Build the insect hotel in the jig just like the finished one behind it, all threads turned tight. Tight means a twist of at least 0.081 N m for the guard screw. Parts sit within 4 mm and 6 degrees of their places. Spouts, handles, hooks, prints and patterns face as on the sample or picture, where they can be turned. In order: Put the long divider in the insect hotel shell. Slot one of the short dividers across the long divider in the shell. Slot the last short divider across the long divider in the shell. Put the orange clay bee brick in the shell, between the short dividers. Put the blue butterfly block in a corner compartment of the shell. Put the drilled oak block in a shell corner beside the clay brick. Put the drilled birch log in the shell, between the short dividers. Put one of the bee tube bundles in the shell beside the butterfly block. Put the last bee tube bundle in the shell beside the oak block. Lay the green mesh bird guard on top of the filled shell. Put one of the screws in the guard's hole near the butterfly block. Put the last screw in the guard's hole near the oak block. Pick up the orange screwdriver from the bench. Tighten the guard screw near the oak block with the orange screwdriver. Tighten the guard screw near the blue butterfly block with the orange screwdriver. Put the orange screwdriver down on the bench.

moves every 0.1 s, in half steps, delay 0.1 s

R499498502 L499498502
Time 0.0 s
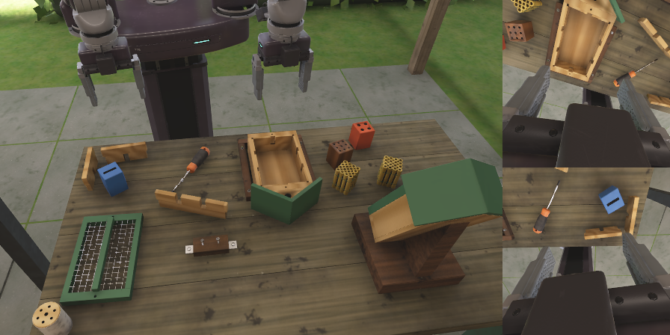C546 R428623424500600501404500471094e412508460 L520618421500600500404500472094e504513470

R499492502 L499492502
R500480503e499482502 L498478503e499482502
R499464504e500466500 L499462504e500464500
R498454503e501454498 L500454503e501454498
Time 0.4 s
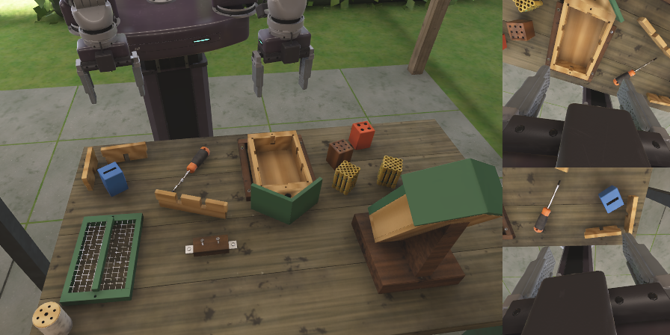C546 R428619424500600501404500471094e412505461 L520613421500600500404500472094e504509471

R499456502e501456496 L499458502e501458496
R499468502e502464494 L499468502e501466496
R499484502 L499484502
hold
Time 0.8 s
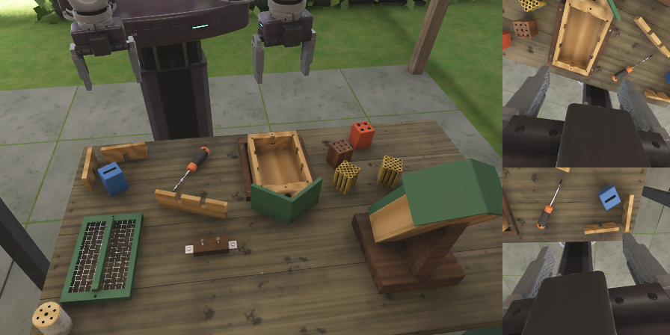C546 R428612424500600501404500471094e412498460 L520607421500600500404500472094e504502470

hold
R500498503
hold
L496498502500498500494
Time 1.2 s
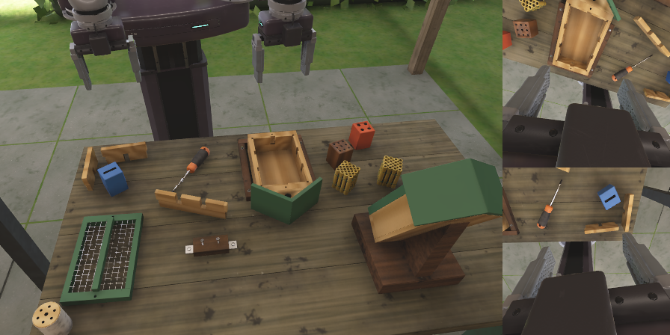C546 R428612424500600501404500471094e412498460 L520607421500600500404500472094e504502470

L487498498500494500500
L473496490500486500485
L454494481500474500500
L436492475500466500485
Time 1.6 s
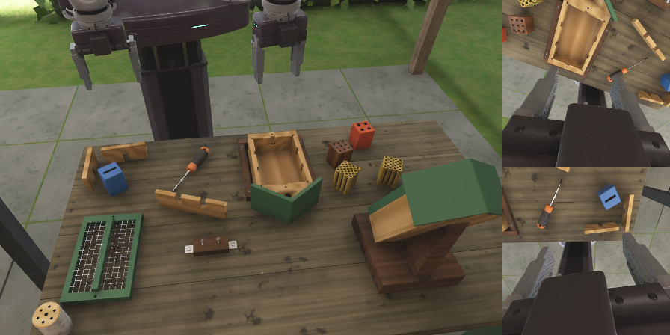C546 R428612424500600501404500471094e412498460 L514607419500600500408500462073e502502469

L429492472500462500500
L427496471500460500490
L431508472497462500500
L436522472497464500494
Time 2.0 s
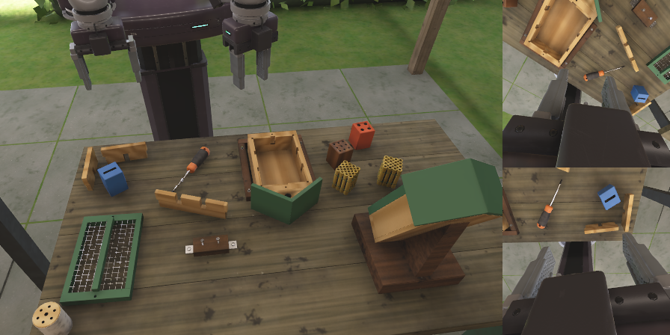C546 R428612424500600501404500471094e412498460 L499607412501600500422501438048e495504465

L441538476499466502500
L443554476499468502500
L448574479499472502500
L453590480499474502500
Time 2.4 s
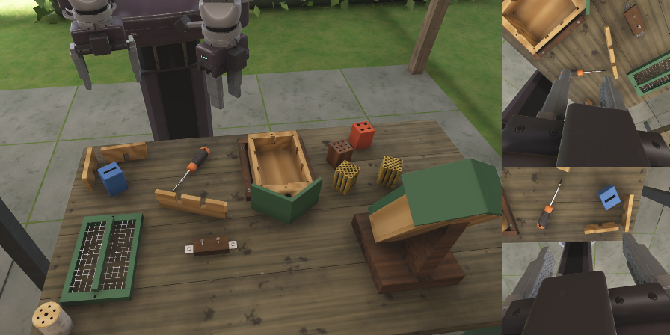C546 R428612424500600501404500471094e412498460 L488618407501600500438501421042e490511457

L456600482499474502500
L459604482497476500500
L459606482497476500500
L457606481497476500500
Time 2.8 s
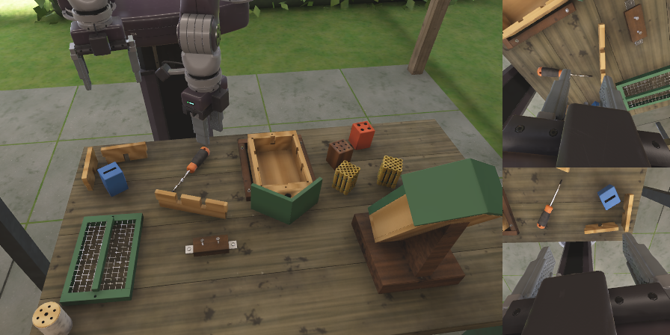C546 R428612424500600501404500471094e412498461 L478640403501600500454501411042e484527445

L457606484497476500500
L457606484497476500500
L460600483499478502500
L466590485499480502500
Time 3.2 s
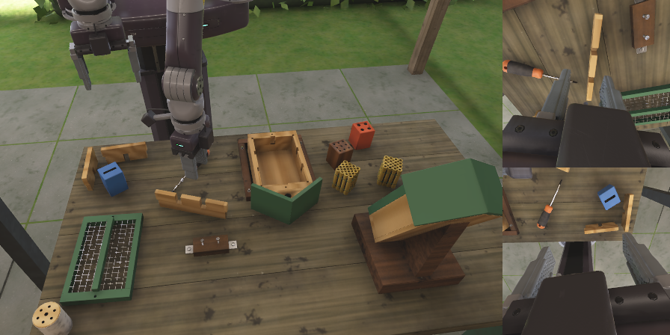C546 R428612424500600501404500471094e412498461 L469662399501600501470501405042e477546437

L476570489497486500500
L485548494497492500500
L492522497
hold
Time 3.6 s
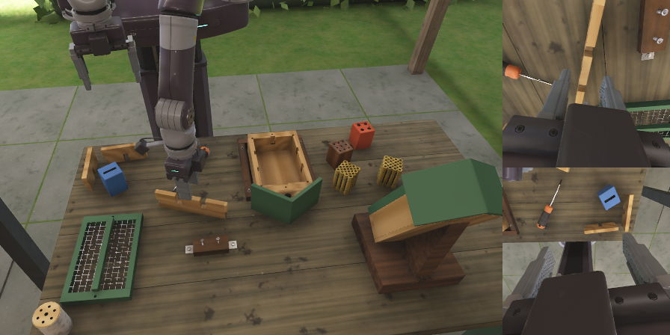C546 R428612424500600501404500471094e412498461 L465673397501600500477501403042e474557435

hold
hold
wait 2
L502496504
hold
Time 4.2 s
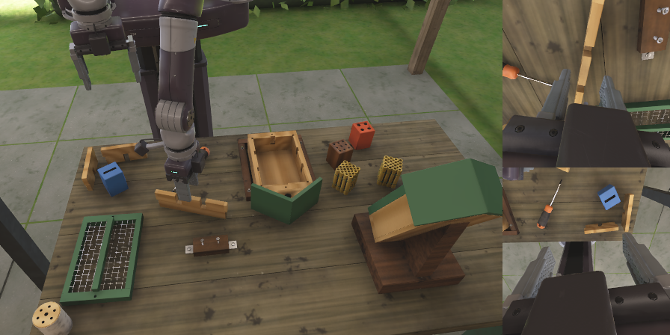C546 R428612424500600501404500471094e412498461 L465673397501600500477500403042e474557435

hold
hold
L500514503
L499530504
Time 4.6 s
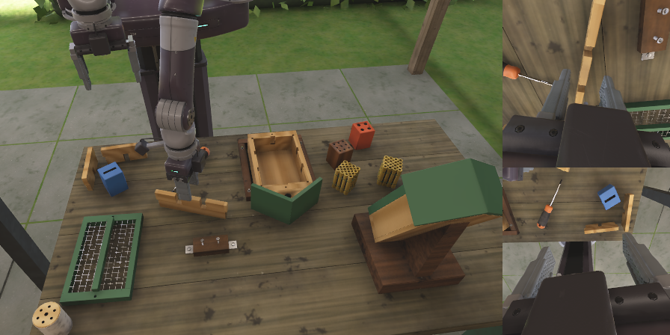C546 R428612424500600501404500471094e412498461 L465674397501600500477500403042e474558435

L501546506
L500550503499500502500
L500544503
L500530503
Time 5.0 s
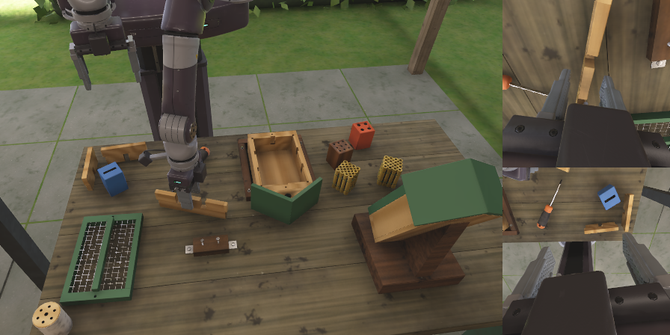C546 R428612424500600501404500471094e412498461 L465684398500600500477500403042e474567434

L500516503
hold
hold
L500498503500500500465
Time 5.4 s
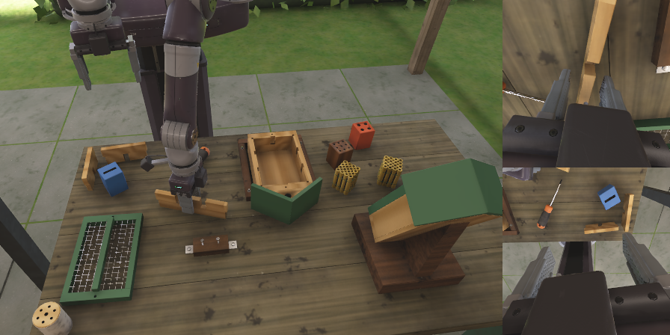C546 R428612424500600501404500471094e412498461 L465686398500600500477500403042e474569434

hold
hold
hold
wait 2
R496506502500512500496 L500488503
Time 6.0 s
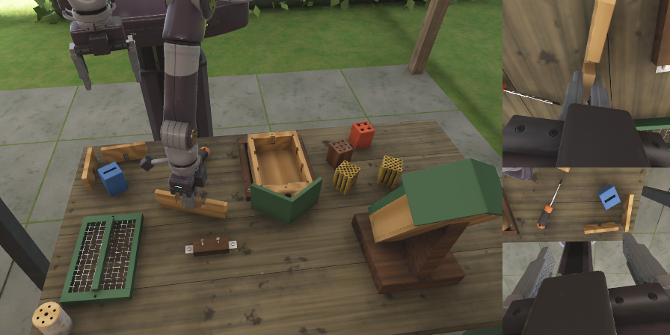C546 R428612424500600501404500471094e412498460 L465686398500600500477500403012e474569434

R490514503500526500490 L500472503
R486518502500534500500 L500446500
R485520504500538500494 L500426503
R485522504499540502500 L502414504
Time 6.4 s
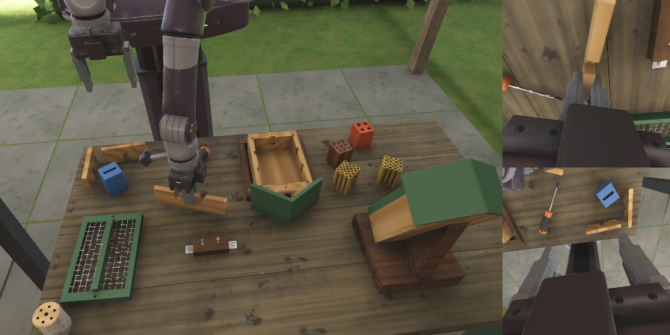C546 R426615424500600501401500486084e412499459 L465680398500600500477499403012e474563434

R485522504499540502495 L504414505500502500500
R486522502498540499500 L511422508500506500500
R486522502498538499494 L522438514503512500500
R486522502499538502500 L538458523503522500500
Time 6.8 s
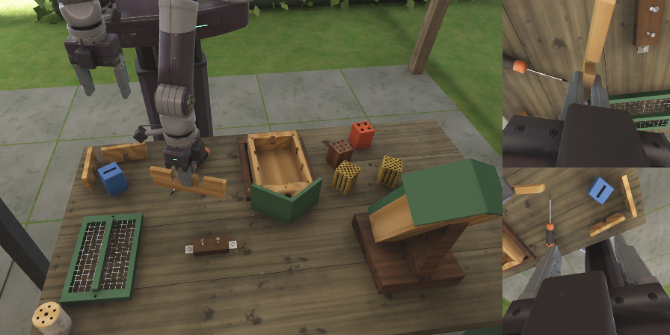C546 R422621424500600501402500519067e412502454 L467662399500600499474499404012e476545438

R486522502499538502494 L550476530500530500500
R486522502500540500500 L558488536500536500500
R486520502500540500495 L563492536501538498500
R486522502500538500500 L563494536501538498500
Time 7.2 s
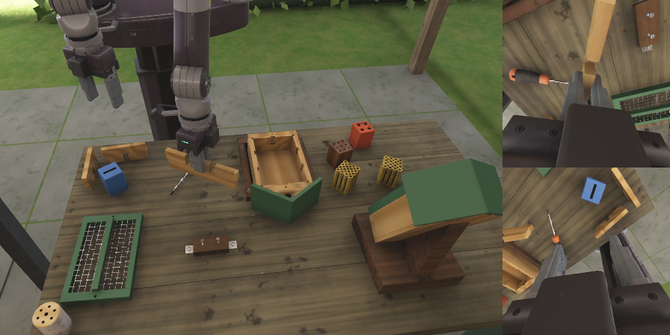C546 R419626424500600501411500546056e412504449 L477657405499600499453499412012e484538440

R485522504499538502494 L561496535500536500500
R483522503499540502500 L561496535500536500500
R485522504498540499495 L561498535501538498500
R486522502498540499500 L563498536501538498500
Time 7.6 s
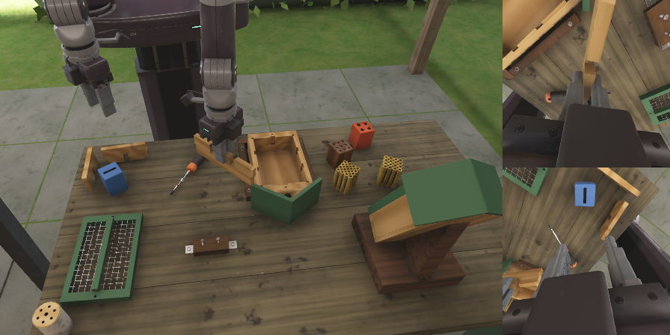C546 R416630424500600501426499567050e411507446 L488657411499600500433499425012e490536441

R484522501499538502496 L561498538500538500500
R484522501499538502500 L560500537500538500500
R484522501500538500496 L561502535498538499500
R483522503500540500500 L563502536501538498500
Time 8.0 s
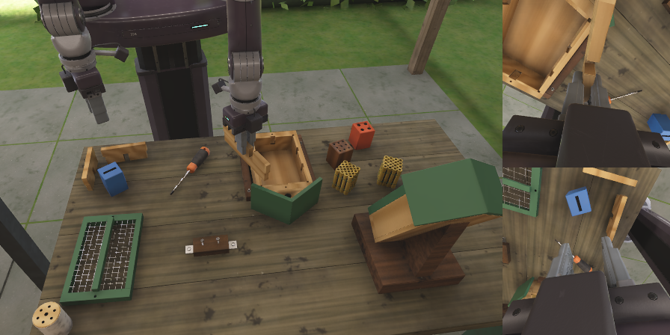C546 R413636424500600501451499587037e409511440 L503657419499600500413499450012e502533444

R483522503500540500500 L561502535501536498500
R486522502499538502500 L559504534500536500500
R486524502499538502496 L557510534500536500500
R485524504500540500500 L549522528500528497500
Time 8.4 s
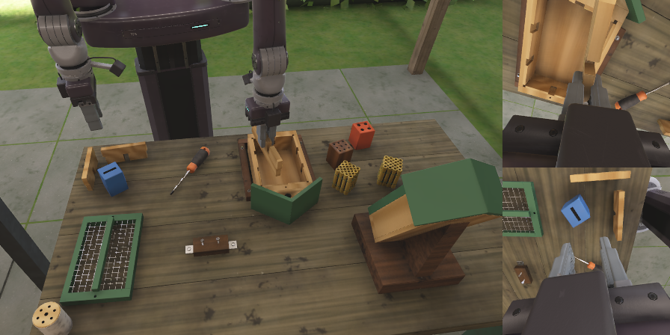C546 R410641424500600501478499597033e408516436 L516658426499600500403499475012e512534447

R483522503498540499500 L536536522500520497500
R482522501498538499500 L520536513500512500500
R483524500500538500500 L510528507500506500500
R484526501500540500500 L505514504
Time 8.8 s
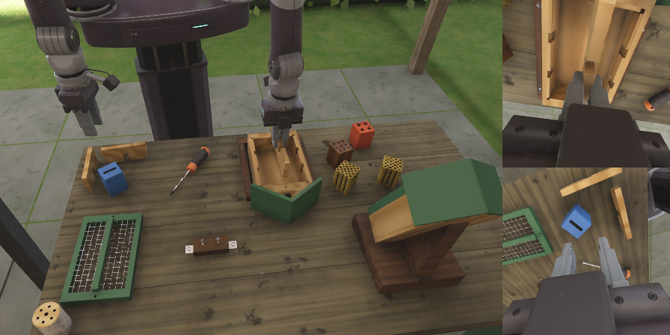C546 R406646424500600501507499600033e405521433 L522665430500600500401500488012e517540446

R484526501499540502497 L500504503
R484524505500538500500
R483524503498538499500
R483524503497538500500
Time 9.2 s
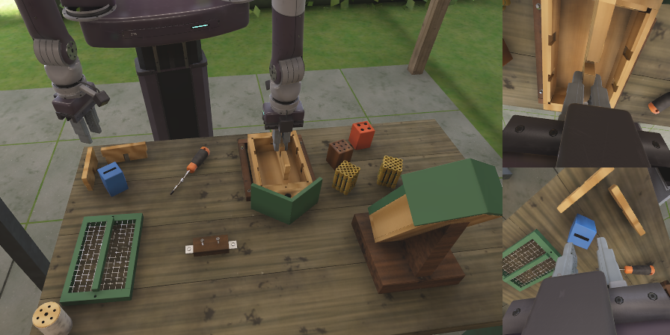C546 R403652424500600501535499594030e402526433 L523666430500600500401500488012e517540445

R485524504499540502500
R486524502500540500500
R484526501500540500500
R483524503500538500500
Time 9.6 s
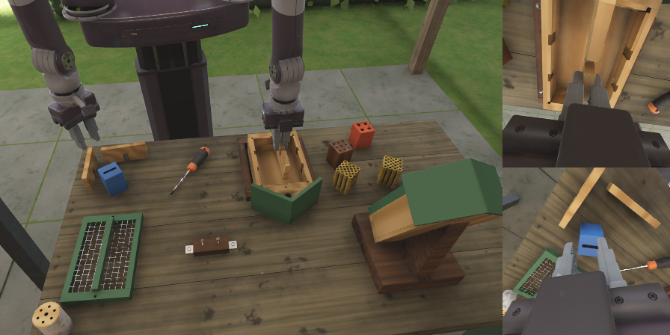C546 R400658424500600501560499580030e400532432 L523666430500600500401500488012e517540445

R485524504500538500500
R486524502498540499500
R483526503499540502500
R483524503499538502500
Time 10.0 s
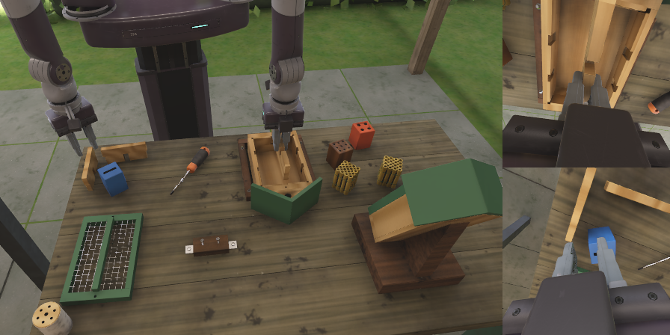C546 R397663424501600501581499559030e397537433 L522666430500600500401500488012e517540445

R484524501499538502500
R484524501500540500500
R485524504500538500500
R485522504499536502500
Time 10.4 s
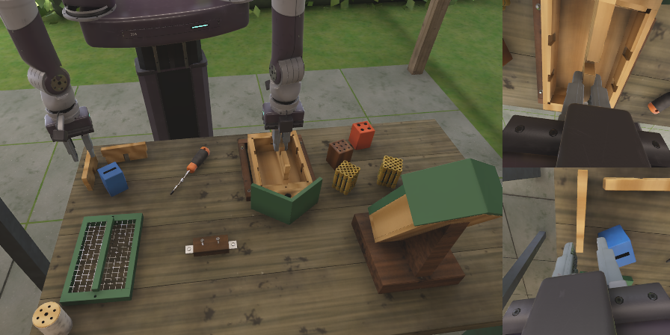C546 R393669424500600501594499534030e394543432 L523666430500600500401500488012e517540445

R488518503499530502500
R493510502500518500500
hold
hold
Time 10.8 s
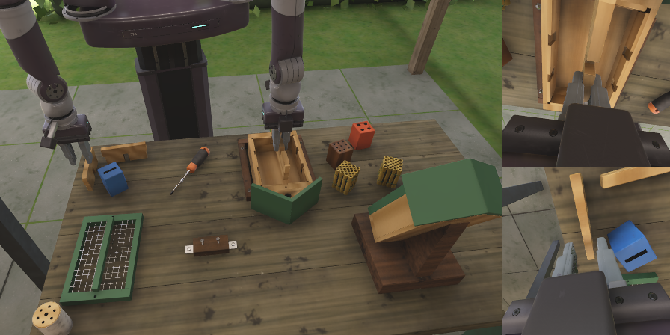C546 R391672424500600501599500516030e392546432 L522666430500600500401500488012e517540445

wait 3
R500498503
hold
hold
R500498503 L499504502
L498510503500502500500
L498518503
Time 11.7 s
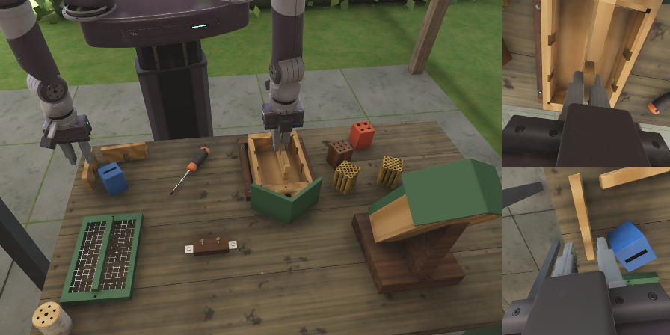C546 R391672425500600501599500517030e393545432 L522667430500600500401500488012e517542445

L499524502
L500530503
L500530503
L500524503
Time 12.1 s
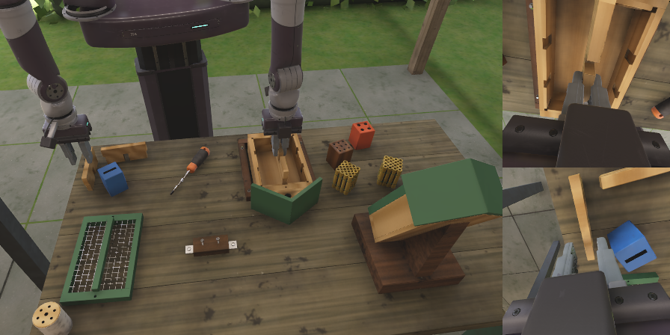C546 R391672424500600501599500517030e393545432 L522673430500600500401500489012e517547443

L500518500
L499514502
L499510502
L500506503
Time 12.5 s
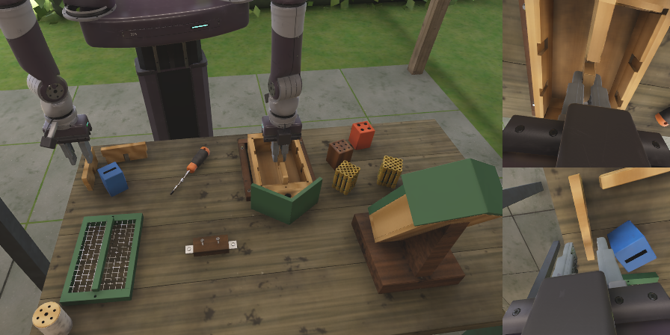C546 R391672425500600501599500517030e393545432 L522677430500600500401500489012e518551442

hold
hold
hold
L499504502
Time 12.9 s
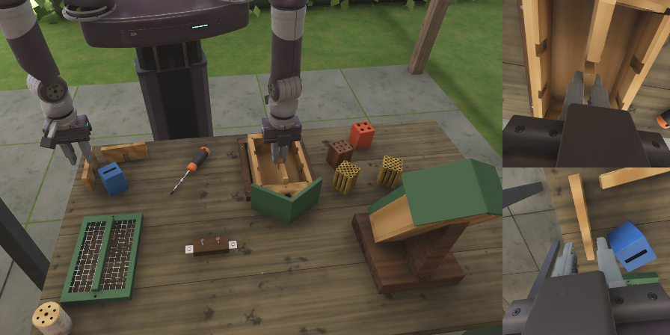C546 R391672424500600501599500517030e393545432 L522678430500600500401500489012e518551442

L499512502
L502518501
L502520501
L499518502
